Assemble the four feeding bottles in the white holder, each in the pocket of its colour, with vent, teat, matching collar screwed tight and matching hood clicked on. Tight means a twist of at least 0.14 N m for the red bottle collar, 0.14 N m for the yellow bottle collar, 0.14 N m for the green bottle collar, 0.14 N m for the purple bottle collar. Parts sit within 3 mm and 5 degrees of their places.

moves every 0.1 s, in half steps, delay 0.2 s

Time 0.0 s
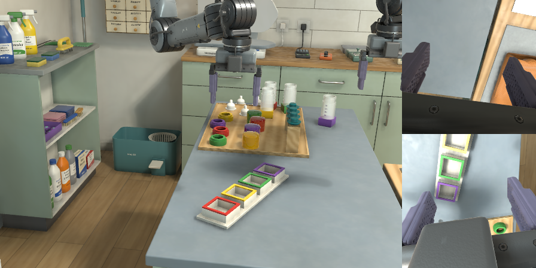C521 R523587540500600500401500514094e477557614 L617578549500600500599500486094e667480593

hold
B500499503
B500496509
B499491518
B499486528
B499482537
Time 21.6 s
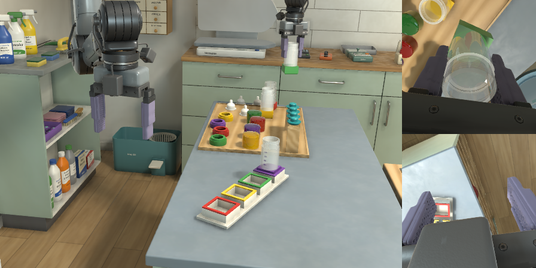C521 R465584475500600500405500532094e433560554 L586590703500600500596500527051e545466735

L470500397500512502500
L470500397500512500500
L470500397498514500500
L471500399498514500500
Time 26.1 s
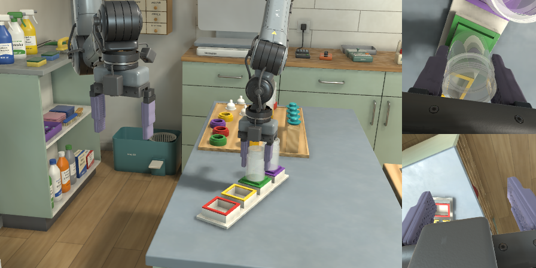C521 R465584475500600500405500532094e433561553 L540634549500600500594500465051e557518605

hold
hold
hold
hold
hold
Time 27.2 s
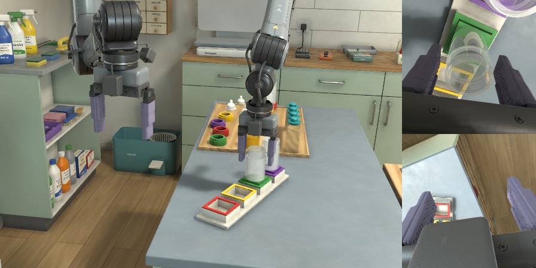C521 R465584475500600500405500532094e433560554 L541626549500600500594500465068e563512607

L515472587502508502500
L518494605502512500500
L518500605500514500500e550484576
L518500605500514500500
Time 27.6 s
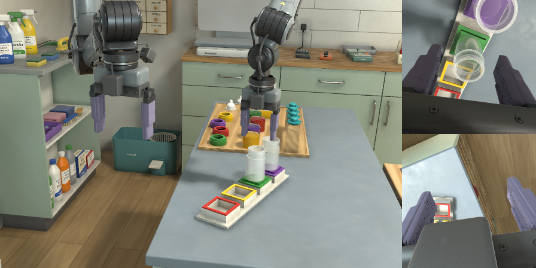C521 R465584475500600500405500532094e433560554 L543614563500600500592500461074e575507620

L520500604502514500500
L518502605502514502500
L518502605500512502500e529482587
L518502605500512500500
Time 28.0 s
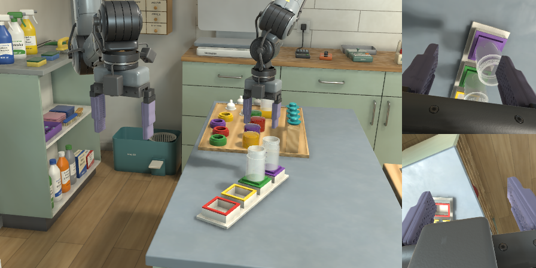C521 R465584475500600500405500532094e433560554 L547614586500600500587500451074e584503638

L518500605500514500500
L517500603500514500500e508492610
L518502605500514500500e499494617
L518502605500514500500e488494623
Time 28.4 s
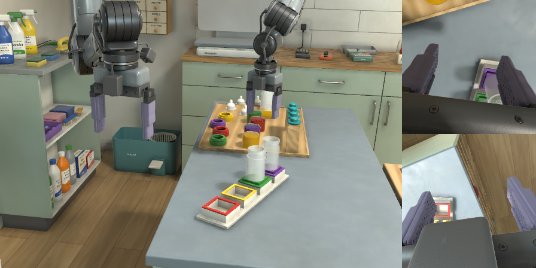C521 R465584475500600500405500532094e433561553 L551615610500600500582500442074e588500661

L518502605500512500500e478490626
L518500605500512500500e468484625
L518500605500514500500e459478620
L520502604500514500500e456470609
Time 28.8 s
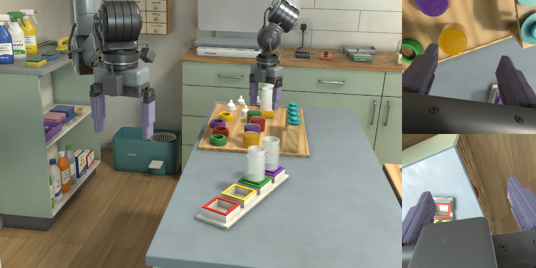C521 R465584475500600500405500532094e433561554 L555615633500600500576500434074e584497688

L520502604500514500500e447470602
L517500603500514500500e443468592
L518500605500514500500
L518500605500514500500
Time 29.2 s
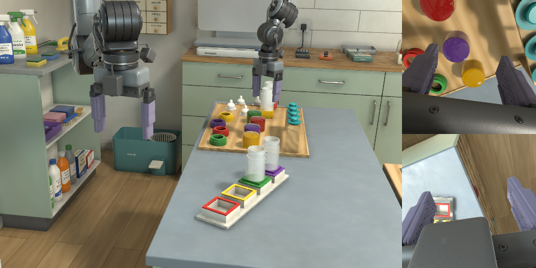C521 R465584475500600500405500532094e433561554 L559615657500600500568500427074e572490711

L518502605500512500500
L518502605500512500500
L519502602500514500500
L517502601500514500500
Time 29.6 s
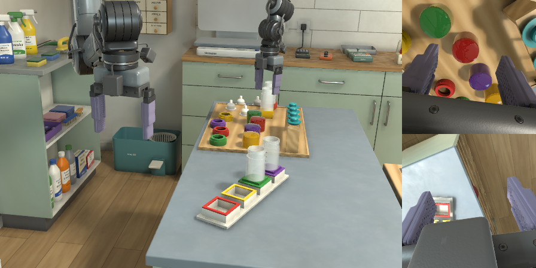C521 R465584475500600500405500532094e433561553 L563615680500600500560500420074e560482725

L517502597500512500500
L513504581500510500500
L509504557500508500500
L506502529
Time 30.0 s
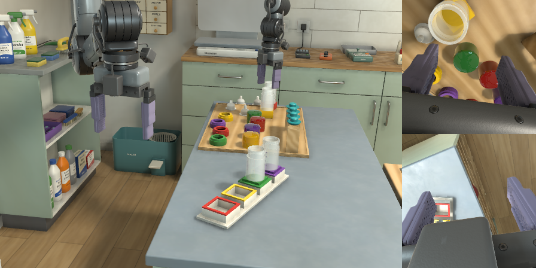C521 R465584475500600500405500532094e433561553 L567616703500600500552500415074e554476730

hold
hold
hold
hold
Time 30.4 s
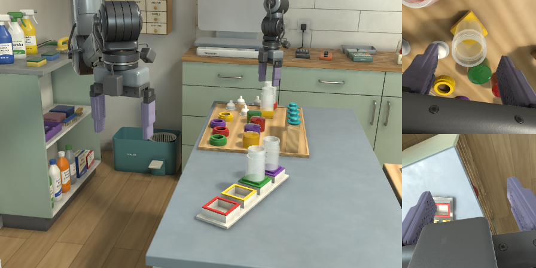C521 R465584475500600500405500532094e433561554 L568616708500600500550500413074e553476731

L500500500
L500512500
L500532500
L500550500502500498500
L500564500
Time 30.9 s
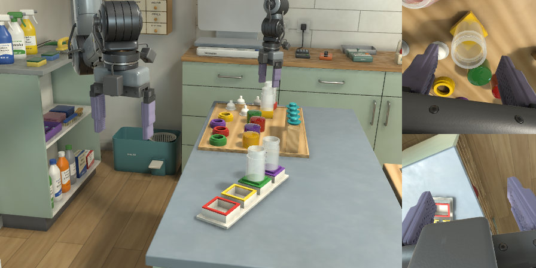C521 R465584475500600500405500532094e433561554 L568619708500600500550500413074e555478729

L500564500500500500500
L500550500
L500532502e510528485
Le500512498
